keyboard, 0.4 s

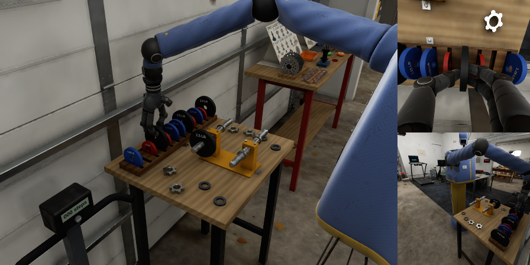R -176 714 1247, 0 100 0, -56 0 -83, 9, tips 0 -16 175, 15 15 177, -15 16 177. Base. Camera 831, 0 50 86, 100 -1 0

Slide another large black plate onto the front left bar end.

> d18 r31 s19 x9
